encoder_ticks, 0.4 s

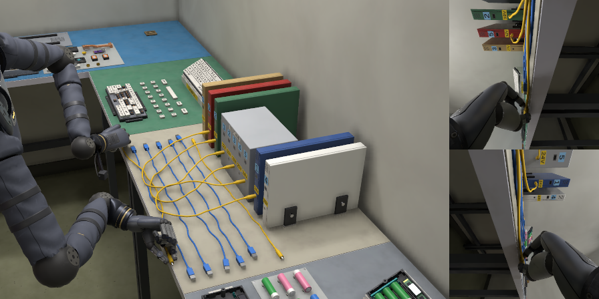R joints 18 34 -69 106 -41 -104 51, 435 -273 8, 17 -80 -57, 96 -1 29, 0, tips 12 37 124, 16 58 127, 6 44 67, -10 41 60, -21 41 54. L joints 60 43 -123 108 -7 -109 87, 436 346 8, 17 80 -57, -96 1 -28, 0, tips 14 -37 124, 16 -58 126, 7 -44 67, -10 -42 60, -21 -40 54. Torso joints 784. Base. Camera 167 -1375 983, 31 81 -50, 94 -35 1
2255,2438,1262,3250,1582,869,2631,0,12,37,124,16,58,127,6,44,67,-10,41,60,-21,41,54,2733,2535,646,3281,1967,807,3036,0,14,-37,124,16,-58,126,7,-44,67,-10,-42,60,-21,-40,54,784,0,0,2048

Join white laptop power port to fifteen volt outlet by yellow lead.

2259,2467,1258,3311,1591,864,2594,0,17,47,121,18,43,122,6,45,63,-10,43,57,-21,41,52,2742,2571,661,3339,1942,805,2992,0,17,-46,121,18,-45,122,7,-44,65,-10,-43,56,-21,-41,52,783,0,0,2048
